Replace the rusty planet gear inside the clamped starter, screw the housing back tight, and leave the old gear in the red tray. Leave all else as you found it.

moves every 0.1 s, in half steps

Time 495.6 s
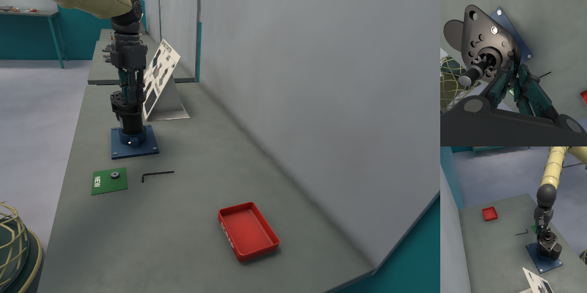C533 R439567420500600500584500446013e397486309

R488500505
R494500519
R506500529
R512500538
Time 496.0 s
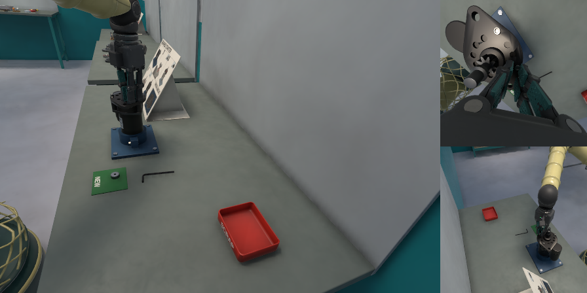C533 R439567422500600500583500445014e397485311

R517500542
R517498542
R525498538e512510532
R523498534
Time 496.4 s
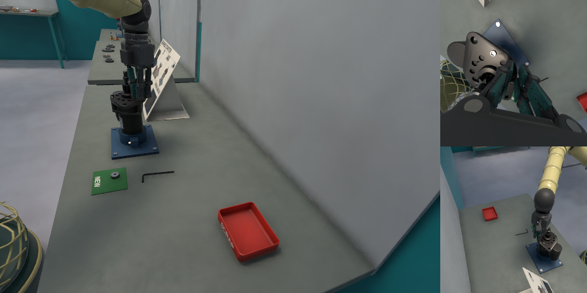C533 R444567429500600499584499445013e399485320

R522482530
R520468529
R514478520
hold
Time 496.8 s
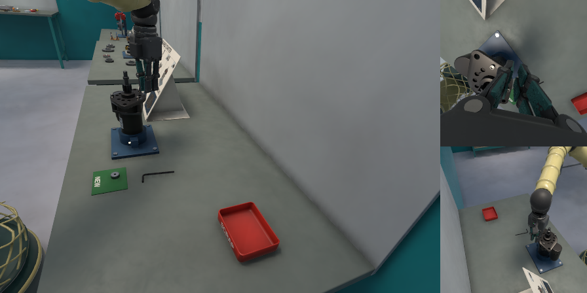C533 R448563435500600500584500445012e400485326

hold
hold
hold
R499498501
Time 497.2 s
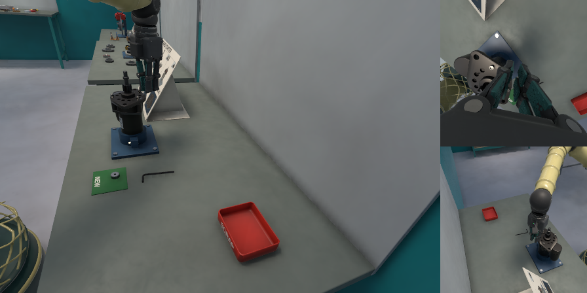C533 R448563435500600500584500445012e400485326

R500486497500500500534
R502468494501502499500
R500450484507504495500e488488465
R497440468512506492500e482488436
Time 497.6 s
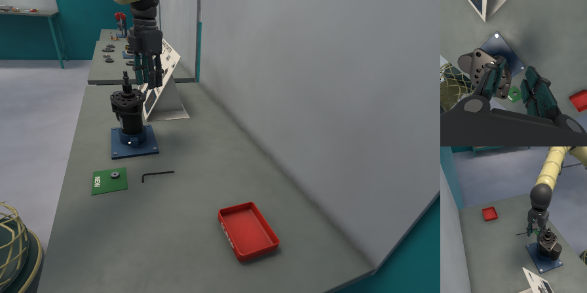C533 R448557433502600502583500444046e398483323

R489442453516510488500e472488411
R477448448522514485500
R459458456524516482500
R443466468526516477500
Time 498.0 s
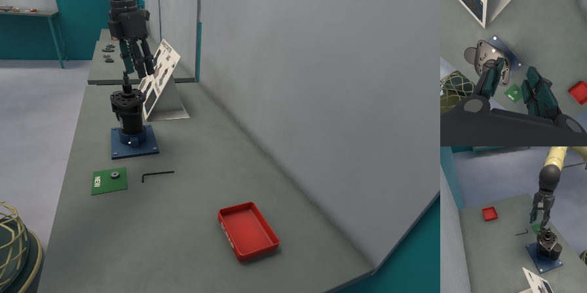C533 R443545423514598517577500436046e391480302

R434480490527520473500e455492418
R433494515528522471500
R447516533527518473500
R470538537521514479500
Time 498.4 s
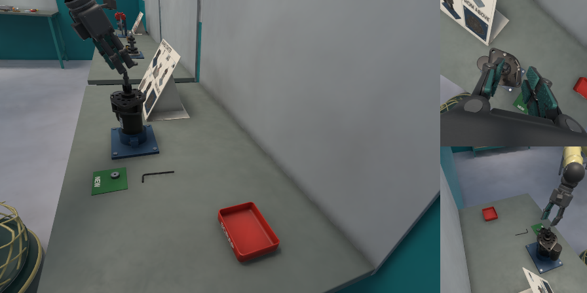C533 R430544425537587533567499426046e382477289

R489546530513510485500e505494518
R498542517
R502526507501502499500
R501510501
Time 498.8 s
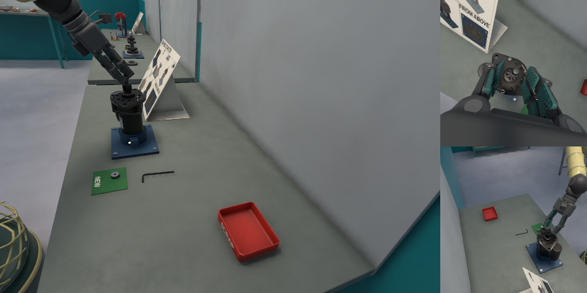C533 R428552429544582536563500423046e383476293

hold
hold
hold
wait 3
R506512505500500500492
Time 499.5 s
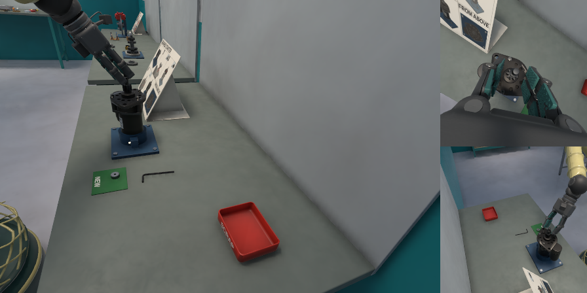C533 R429553429544582536563500423046e384476293

R512524511
R515530513
R515526513
R512520511
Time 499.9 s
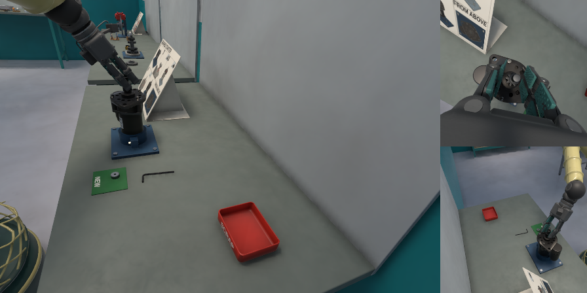C533 R432558431544582536563500423038e386477297

R509516508
R504510504
hold
hold
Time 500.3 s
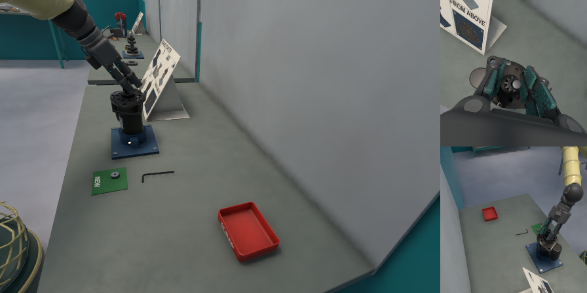C533 R433561432544582536563500423038e387477298

hold
R499500501500500500462
hold
hold
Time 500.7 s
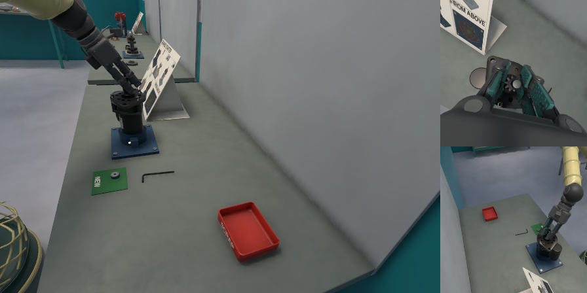C533 R433561432544582536563500423025e387477298

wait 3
R500494500
R500492500
R499486501e500502494
R499480501
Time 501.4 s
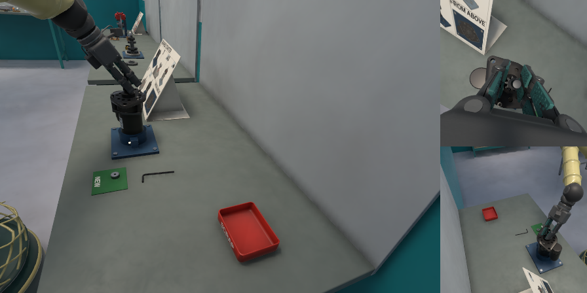C533 R433561432544582536563500423025e387478298

R497480500
R497482500
R497482500
hold
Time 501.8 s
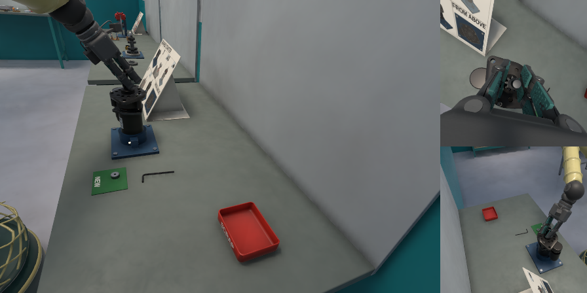C533 R433557432544582536563500423025e386477298

hold
hold
R497478500
R500460500
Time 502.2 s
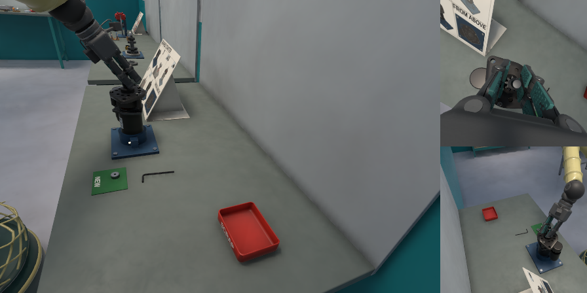C533 R433557432544582536563500423025e386476297

R510450501
R526454501e501502496
R551466503
R572482503
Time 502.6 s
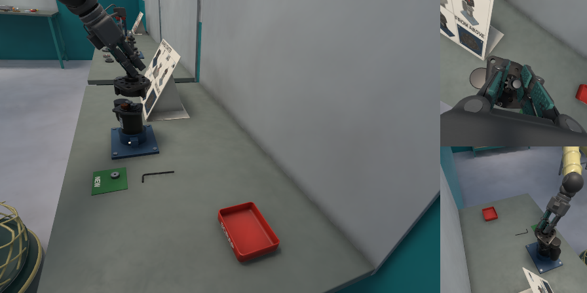C533 R439547433544582536563500423025e386476297

R585498503
R585512503503500500500e528528517
R582526504e532534518
R579538501e531532522
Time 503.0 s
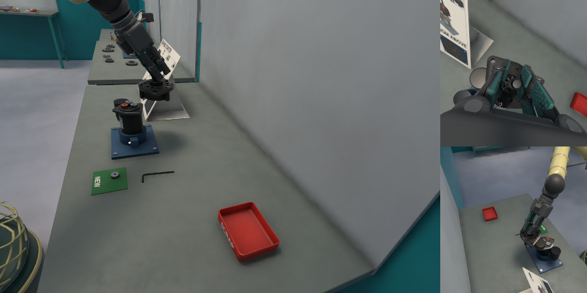C533 R456549433544582536563500423025e392481301

R572548503e530532524
R564556503e531534525
R554564502e528534525
R545572500e527534524
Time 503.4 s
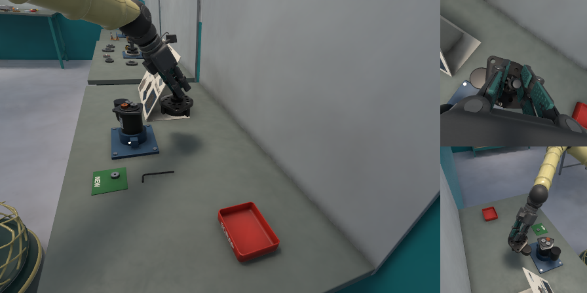C533 R472561434544582536563500422025e398489307

R534578501e527534521
R524580500e525532520
R514576499e521530519
R506566500e516526515
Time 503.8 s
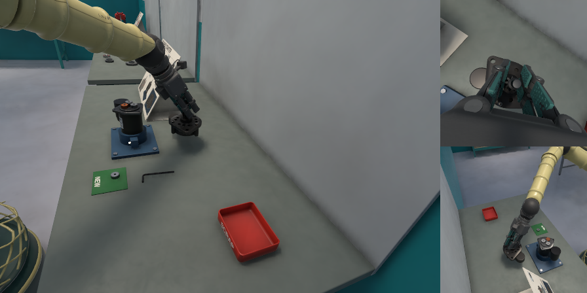C533 R480581434544582537563500423025e403496311

R500550500e512520511
R497538500e509514508
R496528499e507512507
R496520499e506508505
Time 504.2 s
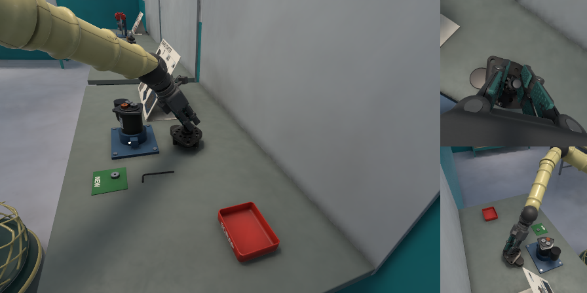C533 R481592434544582537563500423025e406499313

R496508499e503506503
Re501502501
hold
R497494500
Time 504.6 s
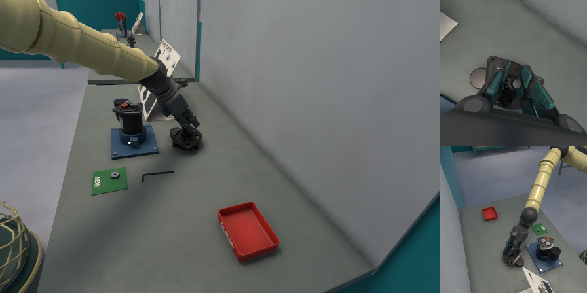C533 R481594434544582537563500423025e406500313

R497496500
R497500500
R497502500
R497504500
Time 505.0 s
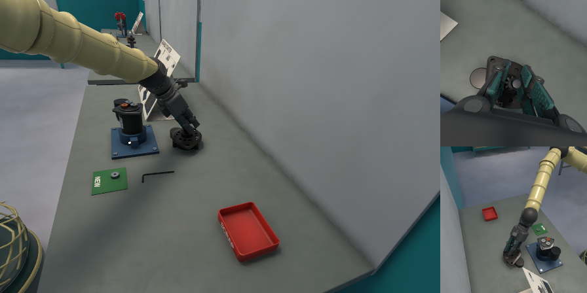C533 R481594434544582537563500423025e406500314

R497508500
R497496500
hold
hold
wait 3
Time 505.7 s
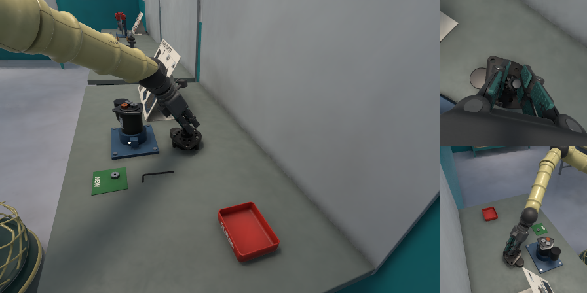C533 R481594434544582537563500423025e406500314

R499498501500500500519
hold
hold
hold
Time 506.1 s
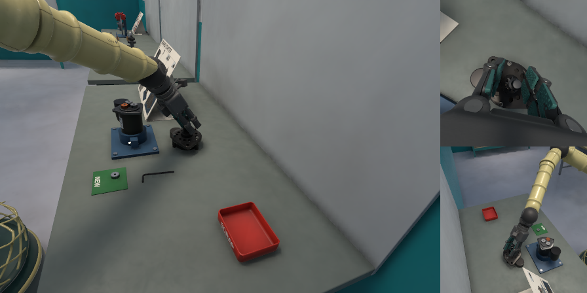C533 R481594435544582537563500423044e406500314

hold
R500500500
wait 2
R490478494500500500489
R481454486
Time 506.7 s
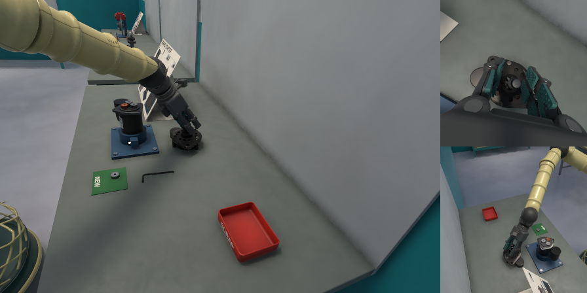C533 R480593434544582537563501423044e405499313

R471428482e477472463
R459418483e472470459
R440420487499498501500e468464458
R420430493497496500500e465464461
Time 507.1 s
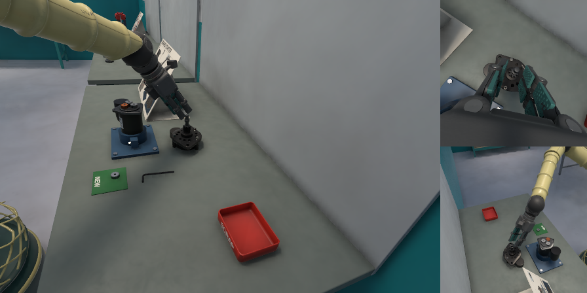C533 R471576430544582537564500423033e399492304

R405442499499494499500e467466462
R395454501500494500500e467470465
R392464501499494501500e468472469
R394474502499494501500e472476475
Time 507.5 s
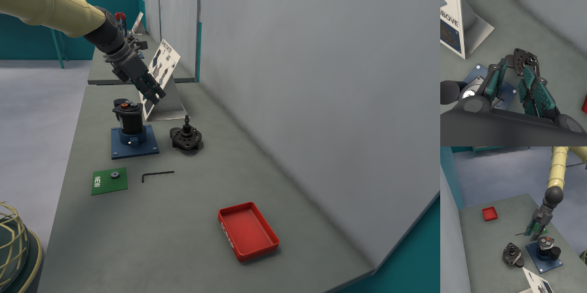C533 R449566429543582538567500426033e392485296

R404488503499494501500e479480481
R418500502
R442514502501498501500
R466522502501498501500
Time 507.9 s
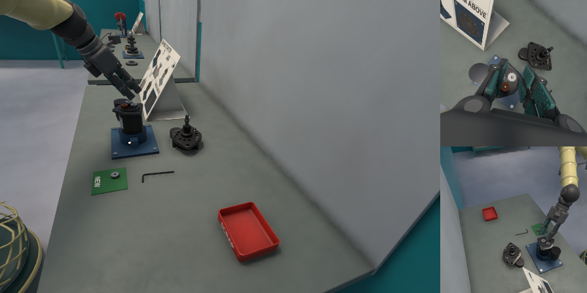C533 R432565429542582540569500427033e388482293

R486516501
hold
hold
hold
hold
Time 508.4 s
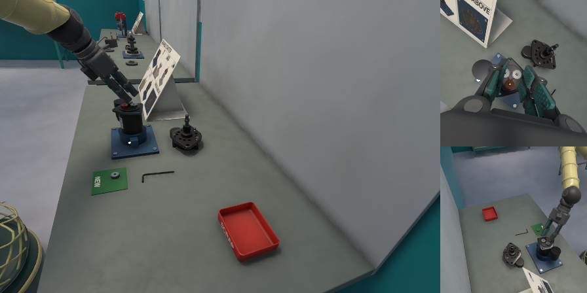C533 R430567429542582540569500428033e388482294

hold
hold
R499508499
R497516497
R497518497
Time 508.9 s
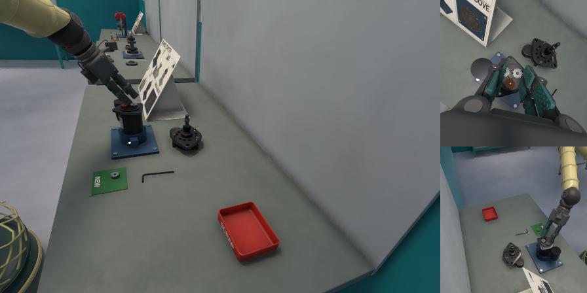C533 R430570429541582540569500428033e389482294

R499514499
R499512501
R499510501
R500506500
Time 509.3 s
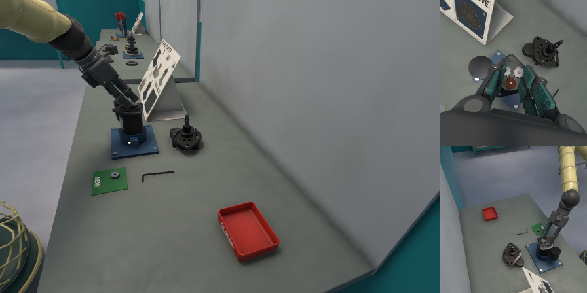C533 R430572429541582540569500428033e389483294

hold
hold
hold
R499500501500500500467
hold
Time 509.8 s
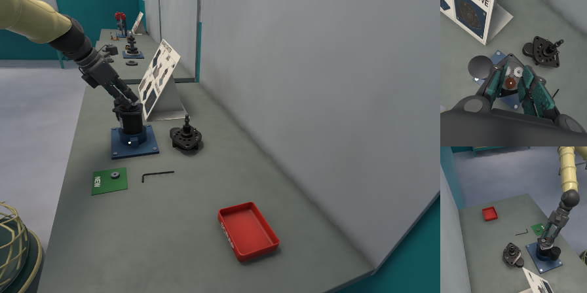C533 R430573429541582540569500428030e390483294

hold
hold
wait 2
R499486501e498502496
R500476500
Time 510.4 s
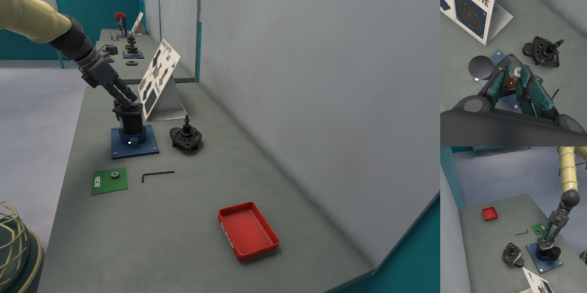C533 R430572429541582540569500428021e389483294

R505470494
R515470486
R534476468499504501500
R556486448500508500500e493522456
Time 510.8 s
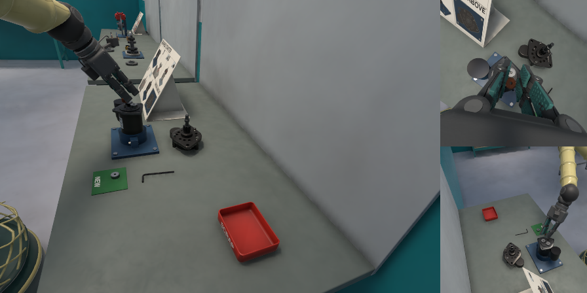C533 R432566427541582540569500428021e387483289

R572496433500510500500e495536448
R580506424500510500500e495540448
R583512424499510499500e496540451
R585516423499510499500e497540455
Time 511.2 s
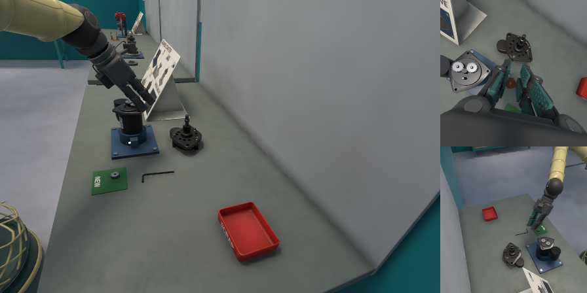C533 R451566409544582536563501422021e386492278

R582520423499508499500e496538459
R582522423500508500500e498538463
R583522424500510500500e499538467
R583524424499510499500e500536473
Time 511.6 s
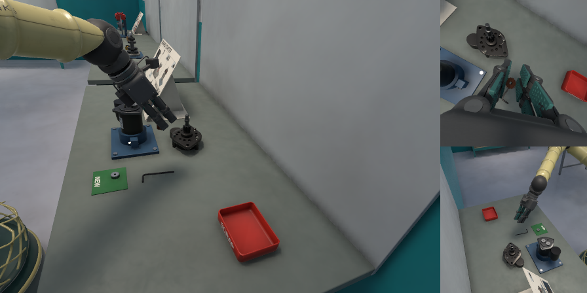C533 R470571392546582533558501418021e386501270

R582528423499508499500
R580528424500508500500
R580528424500508497500
R580530424500510497500e506530490
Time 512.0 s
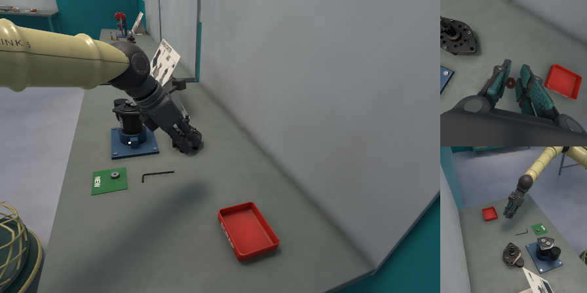C533 R488577375548582531553500415021e386507265

R582530426499510499500e509532492
R581534427499508499500
R581536427500508500500
R579538426501508499500
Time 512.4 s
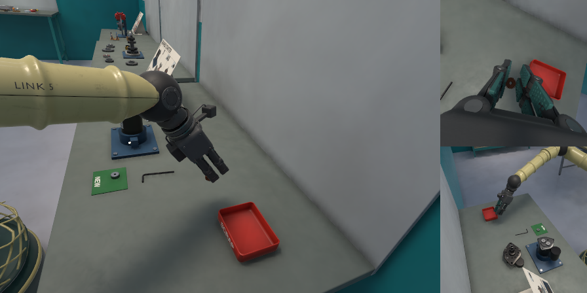C533 R507585359550582527548501412021e389514265

R578540427500508497500e516526509
R576544429499508499500e521530513
R564546439499508499500e521528516
R551544452
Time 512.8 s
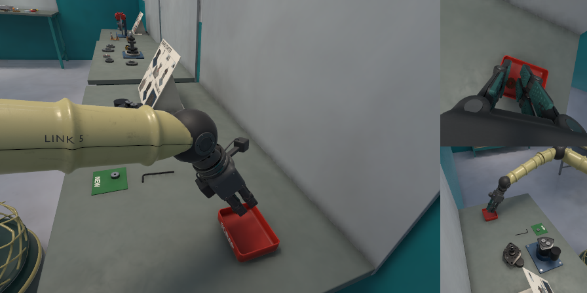C533 R523595343551582525543501410021e393520268

R534538468500504497500
R519528485
R505514497
R500500503
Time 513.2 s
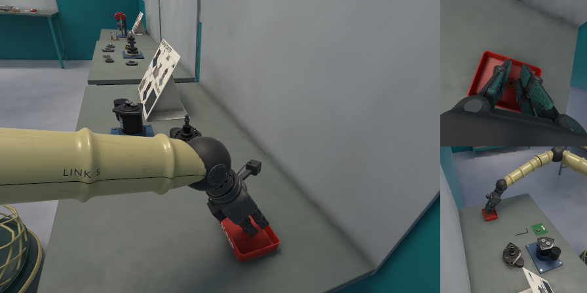C533 R529602338552582524541500409021e395523270

hold
hold
hold
R497498503
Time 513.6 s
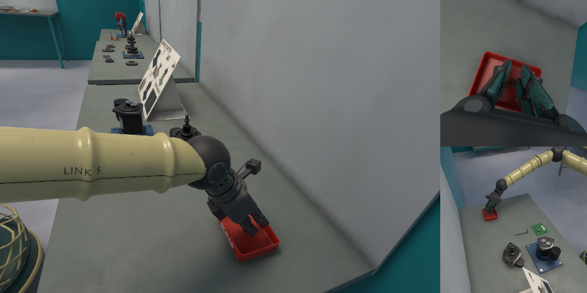C533 R528602338552582524541500409021e395522270

hold
R497500503
hold
hold
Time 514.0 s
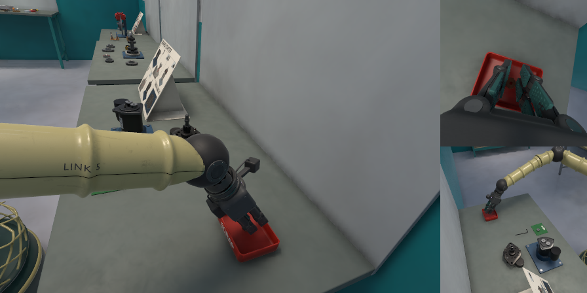C533 R528602339552582523541500409021e396522270

R500500497
hold
R499500501
R499504501
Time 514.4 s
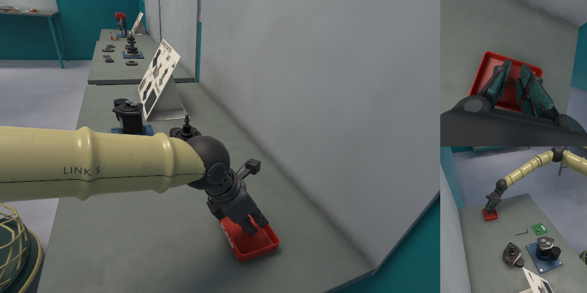C533 R528602339552582524541500409021e396523270

R497508503
R497508503
R499508501
R499508501
